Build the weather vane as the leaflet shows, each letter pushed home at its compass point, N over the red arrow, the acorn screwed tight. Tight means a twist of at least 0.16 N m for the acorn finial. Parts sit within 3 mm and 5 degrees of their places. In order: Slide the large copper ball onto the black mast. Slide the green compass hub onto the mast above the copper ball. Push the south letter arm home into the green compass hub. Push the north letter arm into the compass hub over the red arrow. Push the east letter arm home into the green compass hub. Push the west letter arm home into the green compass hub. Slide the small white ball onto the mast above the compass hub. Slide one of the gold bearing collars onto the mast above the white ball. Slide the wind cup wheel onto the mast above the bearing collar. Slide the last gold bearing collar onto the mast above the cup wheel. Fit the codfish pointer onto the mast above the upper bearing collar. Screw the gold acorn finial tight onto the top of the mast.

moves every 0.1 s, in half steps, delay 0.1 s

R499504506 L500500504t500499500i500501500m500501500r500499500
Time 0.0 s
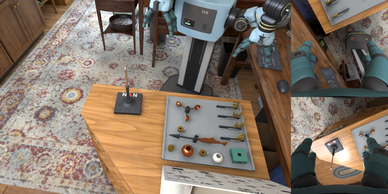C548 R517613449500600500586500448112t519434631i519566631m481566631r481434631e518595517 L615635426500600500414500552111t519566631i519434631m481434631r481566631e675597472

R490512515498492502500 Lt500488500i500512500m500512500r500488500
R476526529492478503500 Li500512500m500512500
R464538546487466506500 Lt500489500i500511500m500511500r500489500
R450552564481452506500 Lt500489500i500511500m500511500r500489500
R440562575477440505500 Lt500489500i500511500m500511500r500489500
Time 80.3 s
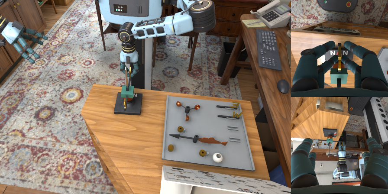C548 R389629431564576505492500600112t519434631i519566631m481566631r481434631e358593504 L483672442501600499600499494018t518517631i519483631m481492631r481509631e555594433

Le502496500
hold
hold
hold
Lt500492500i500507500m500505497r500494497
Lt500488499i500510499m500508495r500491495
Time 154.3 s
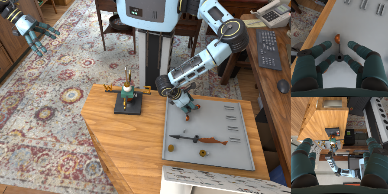C548 R396629441564576491513500599112t519434631i519566631m481566631r481434631e381593520 L556688403562577516525500403033t519525631i519476631m481484632r481517633e580601412

hold
Lm500511497
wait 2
L500478502500498500500
L494452501500494500500
L473428505500482500500
L453420506500470500500
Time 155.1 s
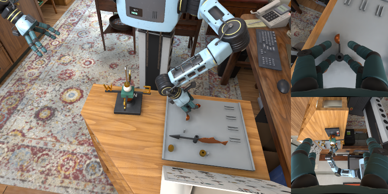C548 R396629441564576492513500599112t519434631i519566631m481566631r481434631e381593520 L555685403562577517526500404033t519525631i519476631m481484633r481517633e581600412

L435420508500460500500e471472492
L427424507500456500500e463472491
L422426509500454500500
L422428511500452500500
L422428511500452500500
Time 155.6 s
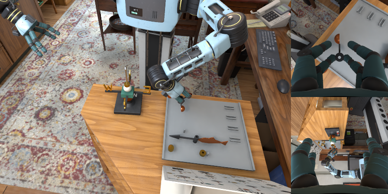C548 R396629441564576492513500599112t519434631i519566631m481566631r481434631e381593520 L543669404555577532550500413033t519525631i519476631m481484633r481517633e577595411

L422428511502452500500
L422428511502452500500
L422428511502452500500e462476497
L422428511500452500500e466474500
L422430511500452500500e468472502
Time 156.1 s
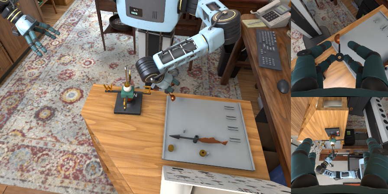C548 R396629441564576491513500599112t519434631i519566631m481566631r481434631e381593520 L524652406540577550578500438033t519525631i519476631m481484633r481517633e568590410

L424430511500452500500
L424432511502452502500
L424436511500452502500
L424440513500452502500
L424444513500452500500e473476505
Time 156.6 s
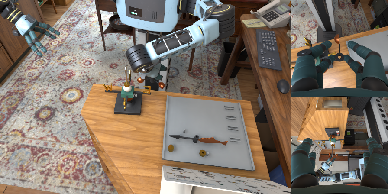C548 R396629441564576491513500599112t519434631i519566631m481566631r481434631e381593520 L509639408523577560593500464033t519525631i519476631m481484633r481517633e564587411

L424446511502452500500e471478505
L424450511502452502500e475478505
L424456511502452502500e479482506
L426462511500452502500e483482506
L430470512500454502500e487488504
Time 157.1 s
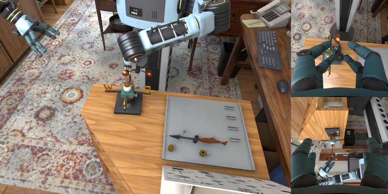C548 R396629441564576491513500599112t519434631i519566631m481566631r481434631e381593520 L490627411500577564600500500033t519525631i519476631m481484633r481517633e558582412

L452480510500468502500e490496501
L475492505
L494498503
hold
L504502500500498500500
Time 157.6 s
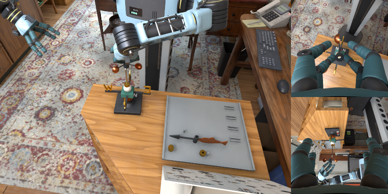C548 R396629441564576491513500599112t519434631i519566631m481566631r481434631e381593520 L482624412488577563598500518033t519525631i519476631m481484633r481517633e557582412

hold
hold
hold
hold
L501502512500502500500
L497504522
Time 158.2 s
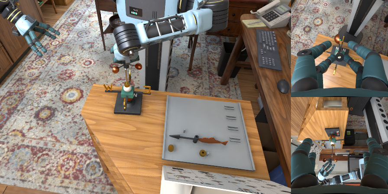C548 R396629441564576491513500599112t519434631i519566631m481566631r481434631e381593520 L482624412488577563598500518033t519525631i519476631m481484633r481517633e557582412

L497508528500504500500
L497514526
L498520516e499518496
L501526508500502502500e499524494
L502534502
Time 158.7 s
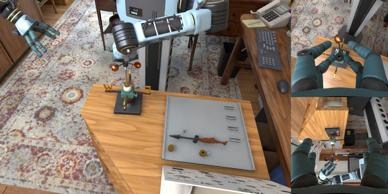C548 R396629442564576491513500599112t519434631i519566631m481566631r481434631e381593520 L481625416489577563599500517033t519525631i519476631m481484633r481517633e557582412

L504546502
L504558502
L504568502
L504574500
L504576500
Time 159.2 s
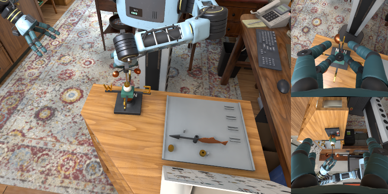C548 R396629441564576491513500599112t519434631i519566631m481566631r481434631e381593520 L481635416489576564599501516033t519525631i519476631m481484633r481517633e558588410

L502576500e492526497
L502570502
L502556502
L504540502
hold
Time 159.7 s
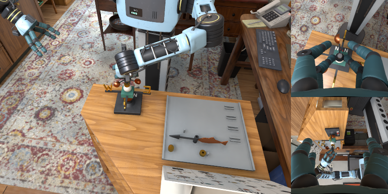C548 R396629441564576491513500599112t519434631i519566631m481566631r481434631e381593520 L481649416489576564599501516033t519525631i519476631m481484633r481517633e557595409

hold
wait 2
Lm500505499r500495499
L502502500m500499500r500499500
Lt500502500i500498500m500498500r500502500
Lt500505500i500495500m500496499r500504499
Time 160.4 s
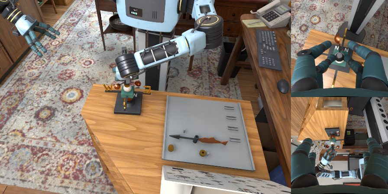C548 R396629441564576491513500599112t519434631i519566631m481566631r481434631e381593520 L481652416489577563599501516033t519525631i519475631m481482633r481518633e557596409

Lt500505500i500495500m500489498r500512498
Lt500501500i500499500m500489498
Lm500493499r500507499
Lt500498500m500498499r500501499
L505492495
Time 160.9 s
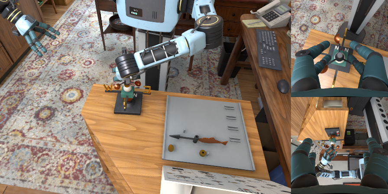C548 R396629441564576491513500599112t519434631i519566631m481566631r481434631e381593520 L481652416489577563599501516039t519528631i519472631m481472632r481529632e557596409

L506476481m500501500
L508460467
L509452461
L508460467
L506474481
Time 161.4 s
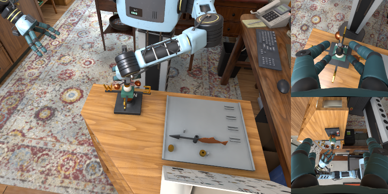C548 R396629441564576491513500599112t519434631i519566631m481566631r481434631e381593520 L482646411489577563599501516038t519527631i519473631m481473631r481527631e556594409

hold
hold
hold
hold
L523512477498484500500t500499500i500501500m500501500r500499500e520494498
L543522449494468497500e546494500
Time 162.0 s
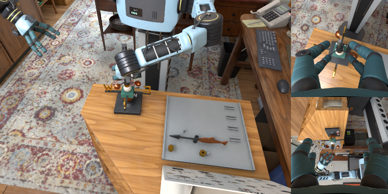C548 R396629441564576491513500599112t519434631i519566631m481566631r481434631e381593520 L482643409489577563599501516038t519527631i519473631m481473631r481527631e556593410

L564532419492452497500e568498500
L578538403490442497500r500499500e576504501
L583540395490436497500e580508506
L586542394491434495500e573506509
L586542394491434493500
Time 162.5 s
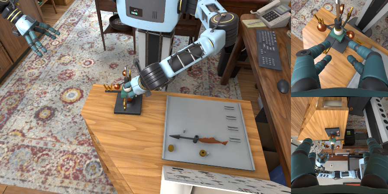C548 R396629441564576491513500599112t519434631i519566631m481566631r481434631e381593520 L496651389468580550584500554037t519526631i519473631m481474631r481526631e572594410

L588542394491434493500
L589542398491432491500
L595544403491430491500
L600546409491428489500e554502519
L607546416493426489500e554498521
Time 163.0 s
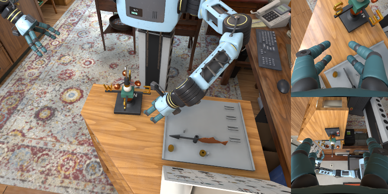C548 R396629441564576491513500599112t519434631i519566631m481566631r481434631e381593520 L514659367454585526549500587037t519526631i519473631m481474631r481526631e584597413

L610546425494424487500
L615548433496424487500
L618548440497422488500
L623550449499422488500
L624550455500422486500
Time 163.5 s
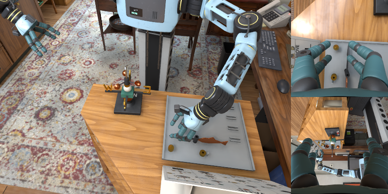C548 R396629441564576491513500599112t519434631i519566631m481566631r481434631e381593520 L535668354454589502503499600037t519526631i519473631m481474631r481526631e593597417

L624548461502424486500
L611542469501434488500
L592534475501446490500
L558524485501464494500
hold
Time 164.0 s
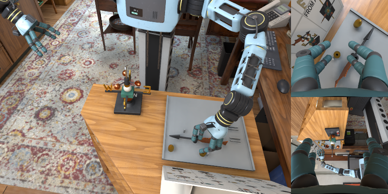C548 R396629441564576491513500599112t519434631i519566631m481566631r481434631e381593520 L558677346465592484457500590037t519526631i519473631m481474631r481526631e601599422

L510506499
hold
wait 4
L498500502
hold
hold
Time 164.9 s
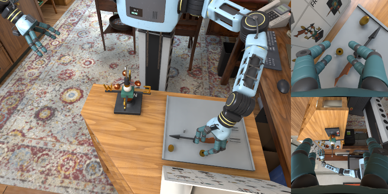C548 R396629441564576491513500599112t519434631i519566631m481566631r481434631e381593520 L560678345467593482452500588037t519526631i519473631m481474631r481526631e601599423

hold
hold
L500520502
L500538502
L498554502
L498560502
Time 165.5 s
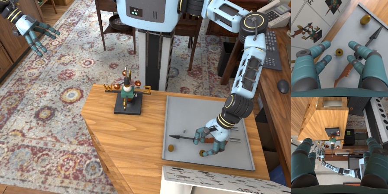C548 R396629441564576491513500599112t519434631i519566631m481566631r481434631e381593520 L559682345467593482452500588037t519526631i519473631m481474631r481526631e600601422

L498556502
L498548502500500498500
L498540502
L500532502
L500522502
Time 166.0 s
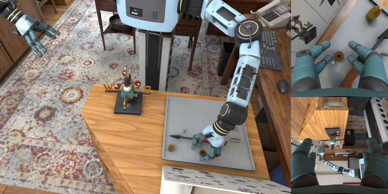C548 R396629441564576491513500599112t519434631i519566631m481566631r481434631e381593520 L559692345467593483452500588037t519526631i519473631m481474631r481526631e597606420

L500512500
hold
hold
hold
Lm500508500r500492500
Lm500510500r500491500
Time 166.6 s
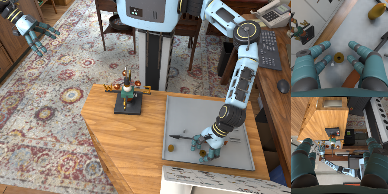C548 R396629441564576491513500599112t519434631i519566631m481566631r481434631e381593520 L559693345467593482452500588037t519526631i519473631m481474631r481526631e596607420

Lm500510500r500491500
Lm500510499r500490499
Lm500511498r500490499
Lm500511498r500490499
Lr500489498
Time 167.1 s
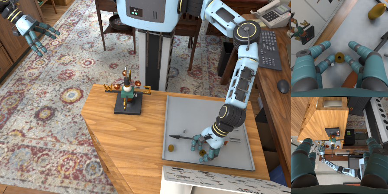C548 R396629441564576491513500599112t519434631i519566631m481566631r481434631e381593520 L559693345467593482452500588037t519526631i519473631m481482632r481518632e596607420

Lm500511497
hold
hold
L498476504
L491448511500504500500
L468426530500514502500e528454516
